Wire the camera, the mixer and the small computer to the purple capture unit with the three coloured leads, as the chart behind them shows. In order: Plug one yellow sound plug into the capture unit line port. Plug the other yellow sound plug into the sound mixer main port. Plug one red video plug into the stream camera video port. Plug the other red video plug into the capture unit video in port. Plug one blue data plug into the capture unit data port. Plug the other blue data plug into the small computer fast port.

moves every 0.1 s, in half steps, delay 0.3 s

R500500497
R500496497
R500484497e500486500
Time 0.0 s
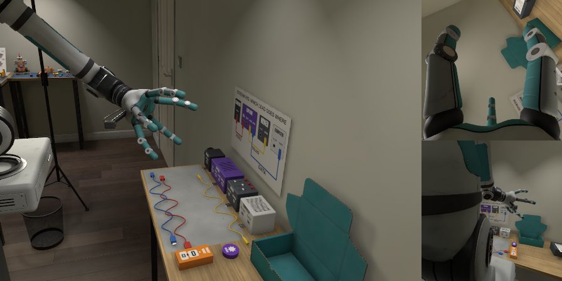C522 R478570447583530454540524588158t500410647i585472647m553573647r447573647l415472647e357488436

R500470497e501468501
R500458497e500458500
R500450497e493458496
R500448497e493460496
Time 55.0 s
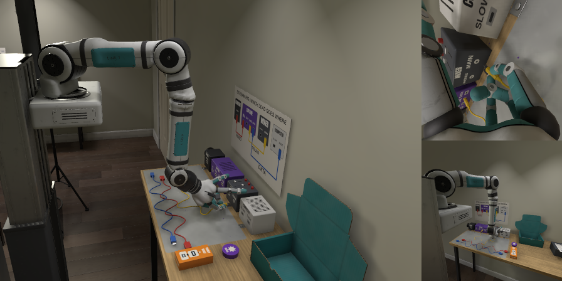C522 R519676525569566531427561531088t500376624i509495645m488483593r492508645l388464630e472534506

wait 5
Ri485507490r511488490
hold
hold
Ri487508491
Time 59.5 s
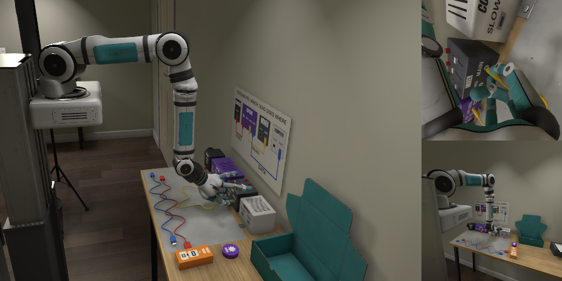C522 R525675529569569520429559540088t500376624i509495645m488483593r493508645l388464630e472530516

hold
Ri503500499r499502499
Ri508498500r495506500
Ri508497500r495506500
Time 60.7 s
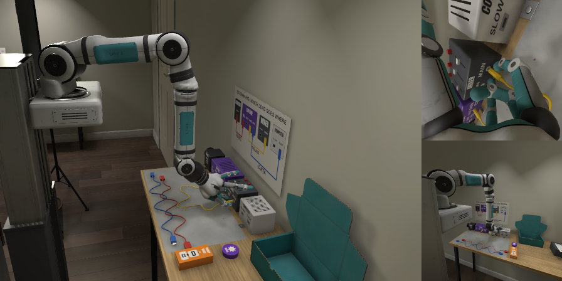C522 R526675529569569520430559540093t500376624i518493647m488483593r488515646l388464630e472530516

hold
R487504496503500497500
R477508493504498496500
R474508493503498494500
R480506495503498494500
R489502498
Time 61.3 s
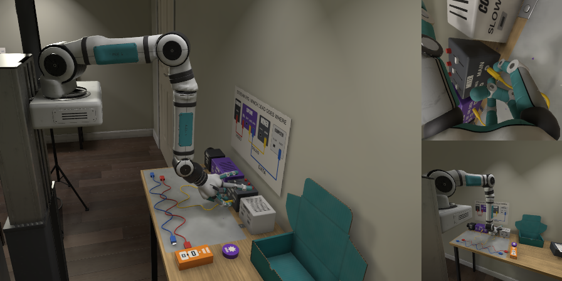C522 R523676528571567522431560540093t500376624i518494647m488483593r489515646l388464630e472532515

hold
hold
Ri492503500r505494500
Ri484505491r510487491
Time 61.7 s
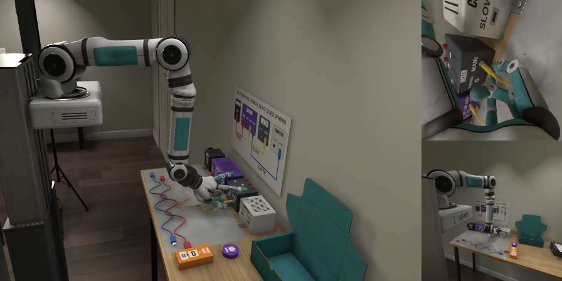C522 R521677528572566523432561540093t500376624i518494647m488483593r489515646l388464630e473534513

Ri484505491r510487491
Ri484505490r510487490
R499498499i485505489r510488489
hold
Ri486506489
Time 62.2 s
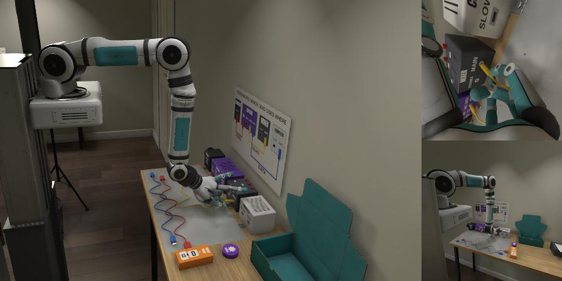C522 R521677528572566523432561540087t500376624i508497643m488483593r494507643l388464630e473534513

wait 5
R499496499
hold
hold
R507494501
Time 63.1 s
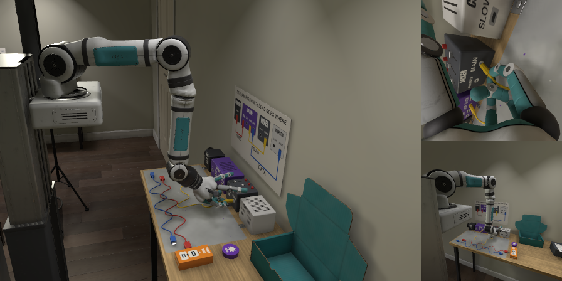C522 R521677528572566523432561540086t500376624i507496643m488483593r494506642l388464630e473534513

R516492503
R520492505
R524494506
R527490509
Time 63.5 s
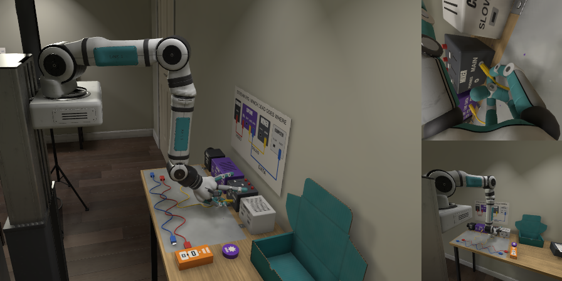C522 R522677528572566523431560540086t500376624i508498642m488483593r495507642l388464630e473533514

R529484510
R530490506
R533496503
R533492505
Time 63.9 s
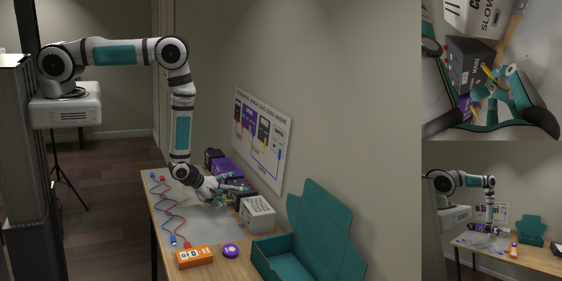C522 R523676528571567523431560540088t500376624i510502642m488483593r498510642l388464630e472532514

R530488508
hold
R527494509
R517496505
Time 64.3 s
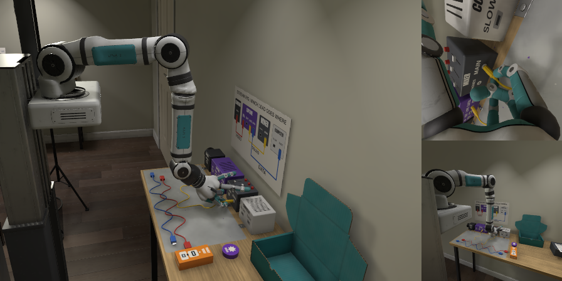C522 R524675528571567523430559540089t500376624i512504642m488483593r499513642l388464630e472532514

R507498501
R497502500
R489502498
R491500498
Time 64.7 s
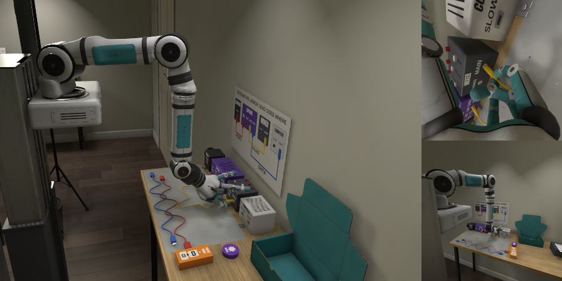C522 R524676528571567523431560540088t500376624i512503643m488483593r499512642l388464630e472533514

Ri484505490r509488490
R496496499i485506489r510489490
hold
Ri502499499r498503500
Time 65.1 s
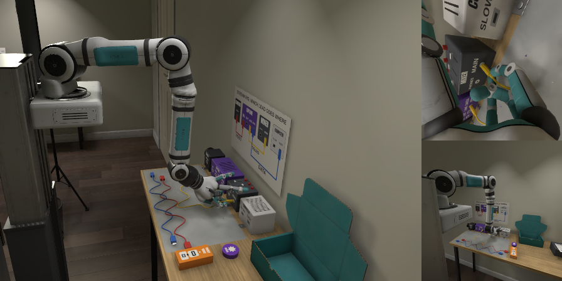C522 R522677528572566523431561540086t500376624i508498643m488483593r495507642l388464630e473534513

Ri508498500r495506500
Rr495507500
Ri508497500r495506500
Ri508497502r495506502
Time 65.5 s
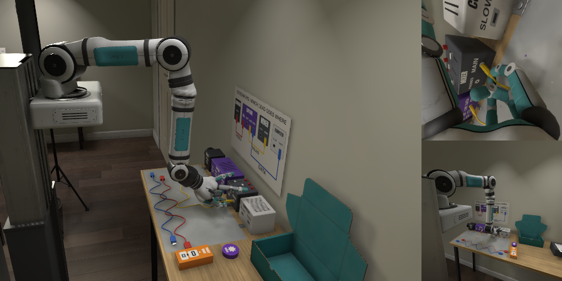C522 R522677528572565523432561540088t500376624i511497643m488483593r494509642l388464630e473534513

Ri503498503r498503504
Ri499500503r501499503
Rr502498502
Ri498500501r501499501
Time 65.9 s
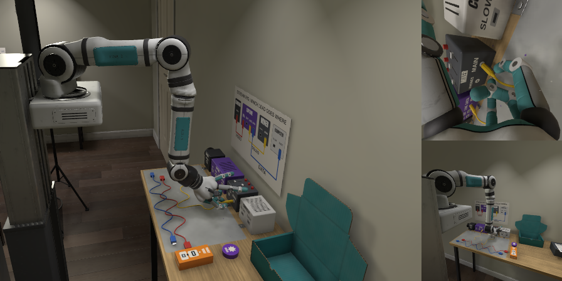C522 R522676528572566523432561540094t500376624i520494644m488483593r488516643l388464630e473534513

hold
Rr500500501
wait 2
R496498499
R494498497
hold
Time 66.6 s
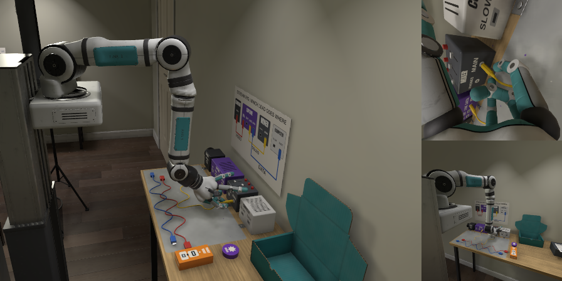C522 R522677528572566523432561540093t500376624i518494646m488483593r489515647l388464630e473534513

hold
hold
Ri489504497r507490496
Ri484505491r510486491
Ri484505491r510487491
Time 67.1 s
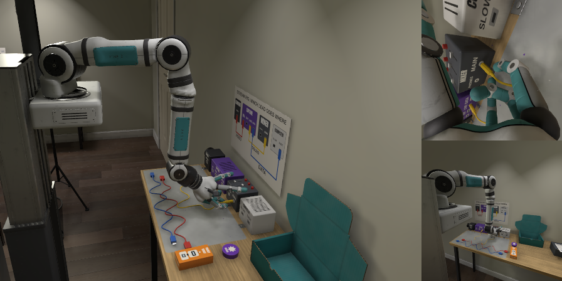C522 R521677528572566523432561540093t500376624i518494646m488483593r489515647l388464630e473534513

Ri485505489r509487489
Ri486507489r510488489
hold
Rr511490490
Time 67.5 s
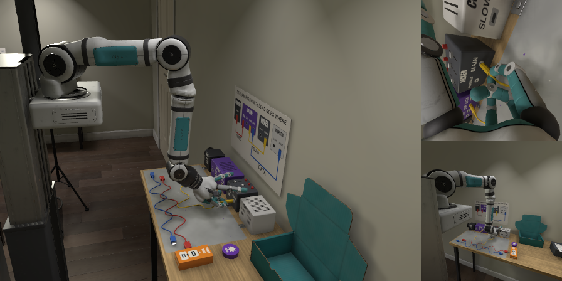C522 R521677528572566523432561540086t500376624i508496643m488483593r494506642l388464630e473534513

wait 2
R509494502
R517492505
R522492506
R526492507
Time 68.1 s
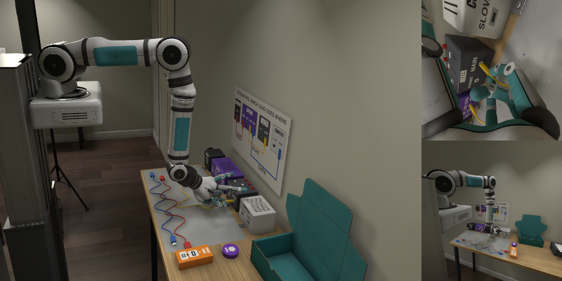C522 R521677528572566523432561540086t500376624i508496642m488483593r494506642l388464630e473534513

R527488509
R527484509
R530490506
R533496503
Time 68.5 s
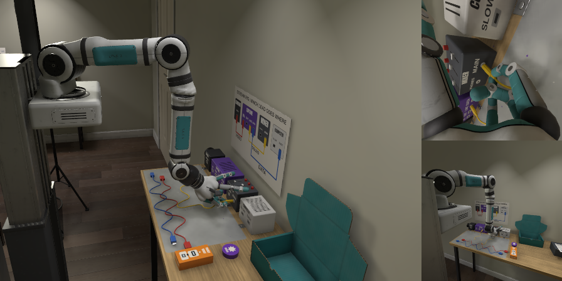C522 R523676528571567523431560540087t500376624i510500642m488483593r497510642l388464630e472533514

R533492505
R530488508
R526490507
R524492506
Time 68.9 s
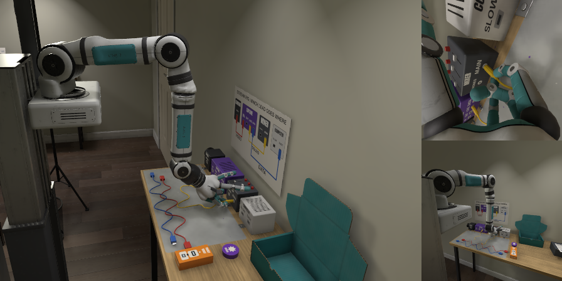C522 R524676528571567523431560540089t500376624i512502642m488483593r499512642l388464630e472532514

R514496502
R501500499
R490502496
R483504495
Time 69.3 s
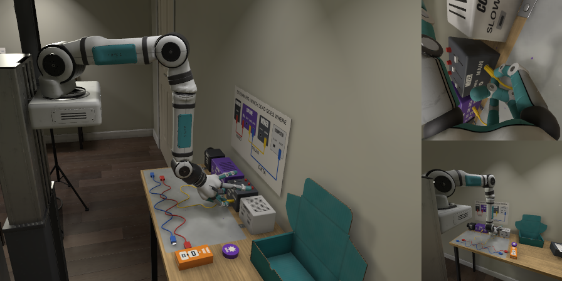C522 R525675529571567523431560540089t500376624i512502642m488483593r499512642l388464630e472532514

R484500497i485505490r509487490
Ri486507490r511490490
R491496498i487509490
hold
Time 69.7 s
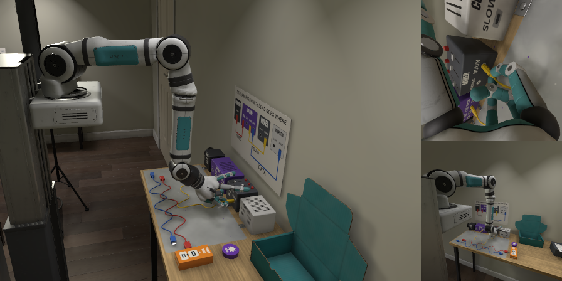C522 R523677528572566523432561540086t500376624i508496642m488483593r495506642l388464630e473534514

Ri503499499r498503500
Ri507497500r495506500
Ri507497500r495506500
Ri507497500r495506500
Ri507498503r496506503
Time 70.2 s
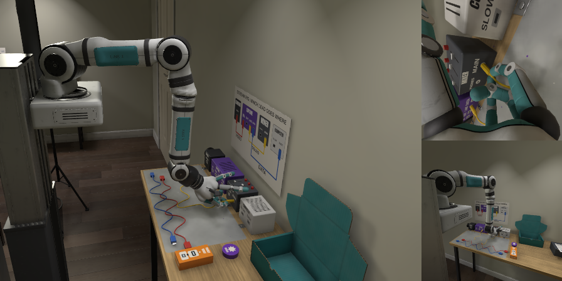C522 R522676528572565523432561540087t500376624i510496642m488483593r494508642l388464630e473534513

Ri504500504r498503504
Ri500501503r501501503
Ri499501502r501499502
Ri498501501
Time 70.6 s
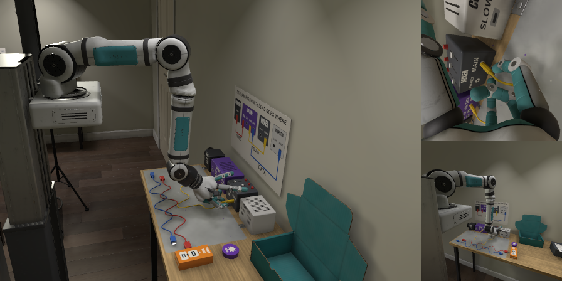C522 R522676528572566523432561540093t500376624i518493643m488483593r488515644l388464630e473533513

hold
hold
R493484496
R484470497500498500500
R472464501499490499500
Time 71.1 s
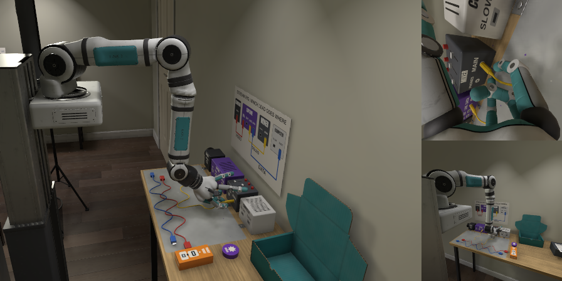C522 R522676528572566523432561540093t500376624i518494647m488483593r489515647l388464630e473533513

R459466509497482500500
R453478517499474501500
R452494524499468501500
R452502527499464501500
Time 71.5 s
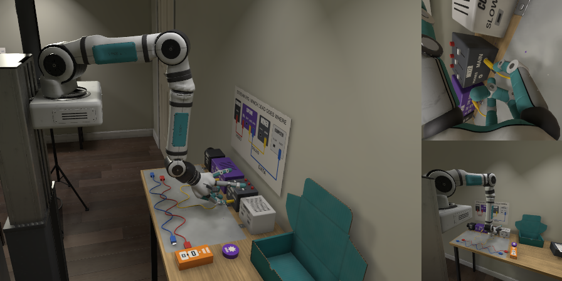C522 R517671528571566526430561536093t500376624i517494647m488483593r489515646l388464630e471527512

R452502529499464501500
R452502529499464501500
R452502527499464501500
R452502527499464501500
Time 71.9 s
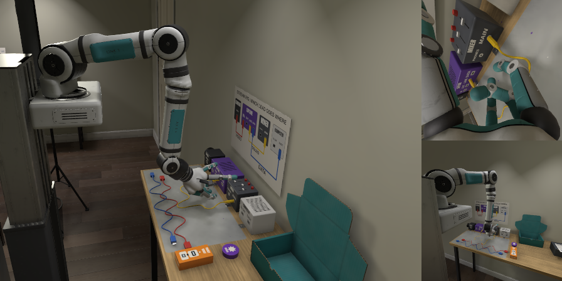C522 R507669534562567541423561517093t500376624i517494647m488483593r489515646l388464630e471525508

R450504528499464501500
R452504529499464501500
R453502528499464501500
R453502528499464501500
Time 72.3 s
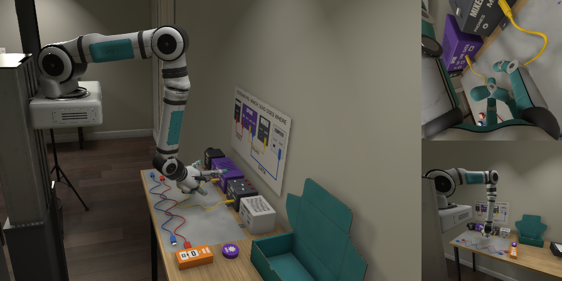C522 R495670542546569556421560492093t500376624i517494647m488483593r489515646l388464630e471526506

R452502529499466501500
R452502529499466501500
R452502529499464501500
R453502528499464501500
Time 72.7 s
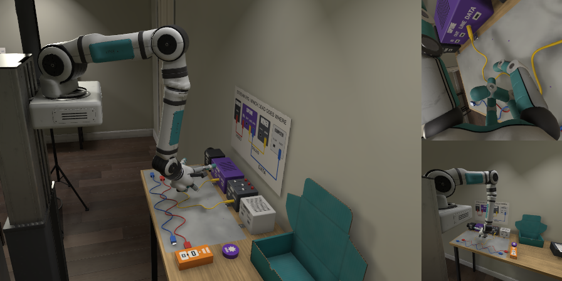C522 R486671548531570564424559472093t500376624i517494647m488483593r489515646l388464630e471526508

R453502528497464503500
R452502529497464503500
R453502531497466500500
R455502529497466500500
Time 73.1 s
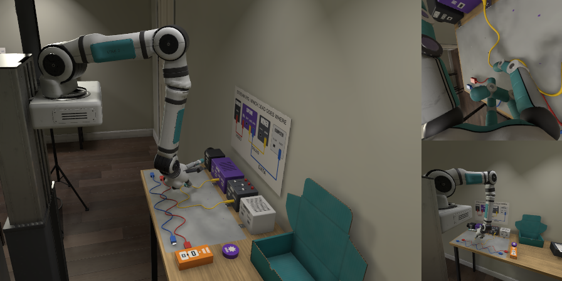C522 R475672555513571569434558452093t500376624i517494647m488483593r489515646l388464630e471526512

R456500528499466501500
R463500523499472501500
R471500517499480501500
R479500511500486500500
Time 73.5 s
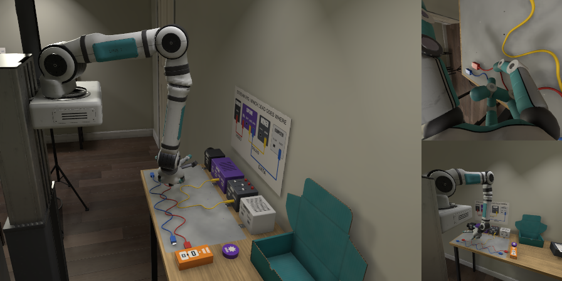C522 R465673562494573568449556435093t500376624i517494647m488483593r489515646l388464630e471525520

R486500506500490500500
R490500505500492500500
R492498503
R493498502501498501500
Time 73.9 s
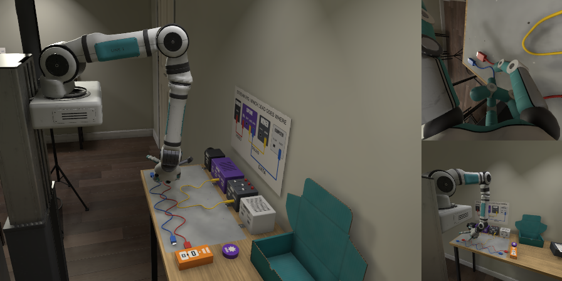C522 R459673566484573566458556428093t500376624i517494647m488483593r489515646l388464630e471526525

R496498502501498501500
R497500500500498500500
hold
hold
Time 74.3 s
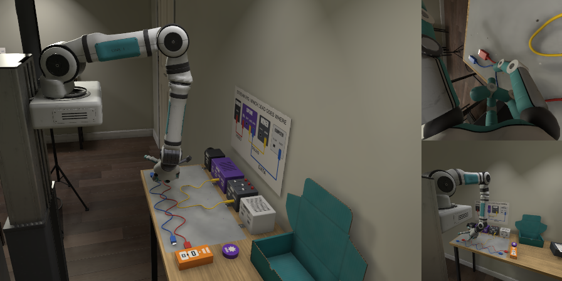C522 R458673567481573566460556427093t500376624i517494647m488483593r489515646l388464630e471526526

hold
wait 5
R494504513
R489508530
R485514549499500501500
